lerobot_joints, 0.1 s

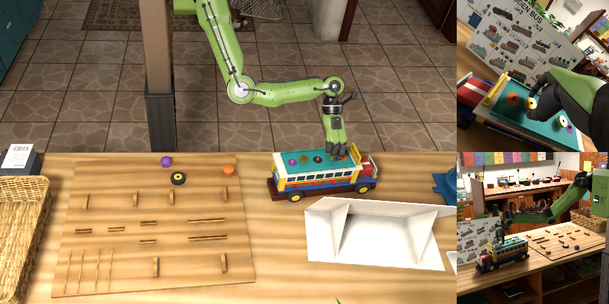R joints 17 39 84 -96 79, 472 -526 170, 0 -1 -100, 2 -100 1, 15, tips 10 27 125, 21 69 125, 6 45 65, -10 42 58. Torso joints 880. Base. Camera 1 -1477 1172, 9 69 -72, 100 -8 4
{"j1.pos": 16.7, "j2.pos": 38.7, "j3.pos": 83.9, "j4.pos": -96.3, "j5.pos": 78.7, "grip.pos": 15, "thumb_x.pos": 10.0, "thumb_y.pos": 27.1, "thumb_z.pos": 124.7, "index_x.pos": 21.0, "index_y.pos": 68.6, "index_z.pos": 125.0, "middle_x.pos": 6.3, "middle_y.pos": 44.7, "middle_z.pos": 65.4, "ring_x.pos": -9.9, "ring_y.pos": 42.1, "ring_z.pos": 58.4, "t1.pos": 880.3, "forward.pos": 0.0, "left.pos": 0.0, "turn_left.pos": 0.0}

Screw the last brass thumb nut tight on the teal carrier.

{"j1.pos": 16.7, "j2.pos": 38.7, "j3.pos": 84.0, "j4.pos": -96.4, "j5.pos": 78.7, "grip.pos": 4, "thumb_x.pos": 0.0, "thumb_y.pos": 35.1, "thumb_z.pos": 124.7, "index_x.pos": 31.0, "index_y.pos": 61.6, "index_z.pos": 125.0, "middle_x.pos": 6.3, "middle_y.pos": 43.7, "middle_z.pos": 67.0, "ring_x.pos": -9.9, "ring_y.pos": 42.2, "ring_z.pos": 59.7, "t1.pos": 880.3, "forward.pos": 0.1, "left.pos": 0.0, "turn_left.pos": 0.0}
